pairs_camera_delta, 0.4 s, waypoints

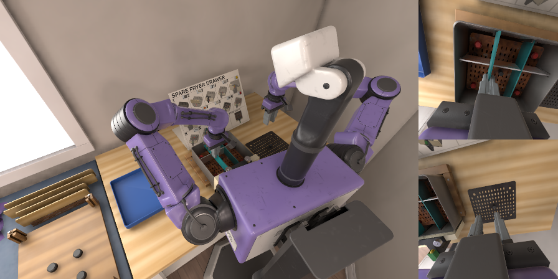R 281 -90 947, 0 69 72, 84 -40 37, 28. L 28 65 908, 0 69 72, 84 -39 38, 2. Base. Camera 796, -1 -69 -72

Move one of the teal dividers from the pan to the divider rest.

R: position x=+0 y=+0 z=+0 rotation rx=+0.0 ry=-0.1 rz=+0.0 | L: position x=-13 y=-69 z=-71 rotation rx=+0.1 ry=+0.2 rz=-0.2 grip=-2 | base forward=+0 left=+0 turn_left=+0.0
